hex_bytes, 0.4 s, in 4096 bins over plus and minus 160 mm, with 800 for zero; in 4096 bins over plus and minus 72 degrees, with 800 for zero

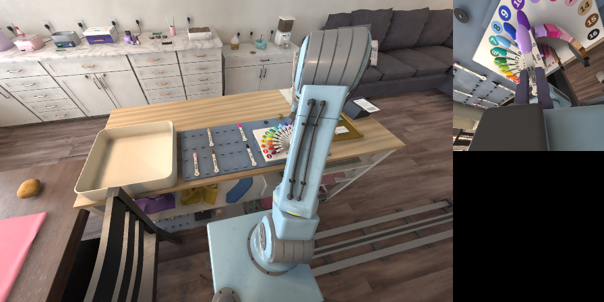R 304 466 546, -1 100 -1, 92 1 -38, 11. Camera 608, 0 78 62, 100 0 0

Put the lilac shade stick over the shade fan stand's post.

85A8D48327F6805830FFF
